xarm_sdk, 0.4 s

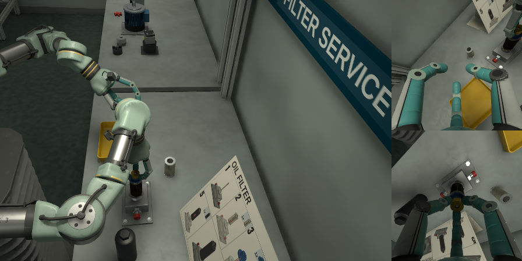R 523 10 163, -1 0 -100, 92 39 -1, 23, tips 0 -19 147, 17 10 147, -18 10 147. L 523 229 255, 71 -29 -64, -37 -93 0, 41, tips 0 29 146, 25 -15 146, -25 -15 146. Base. Camera 521 -607 931, 20 70 -68, 98 -19 10
right.set_servo_cartesian([522.9, 10.0, 163.3, -179.4, -0.1, 113.1])
right.set_gripper_position(140)
right.move_thumb(0.0, -18.8, 147.1)
right.move_index(16.6, 9.9, 147.0)
right.move_middle(-18.2, 10.3, 146.6)
left.set_servo_cartesian([523.3, 229.2, 255.3, 179.8, -49.9, -21.6])
left.set_gripper_position(248)
left.move_thumb(0.0, 28.7, 146.3)
left.move_index(24.7, -14.6, 146.5)
left.move_middle(-24.7, -14.6, 146.5)
base.move(0.0, 0.0, 0.0)

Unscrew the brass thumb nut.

right.set_servo_cartesian([523.4, 10.0, 163.3, -179.3, 0.0, 121.1])
right.set_gripper_position(37)
right.move_thumb(0.0, -7.3, 141.2)
right.move_index(3.1, 1.3, 138.9)
right.move_middle(-2.4, 2.0, 138.9)
left.set_servo_cartesian([523.6, 229.1, 255.2, 179.9, -49.9, -21.7])
left.set_gripper_position(249)
left.move_index(25.0, -14.9, 146.6)
left.move_middle(-25.0, -14.9, 146.6)
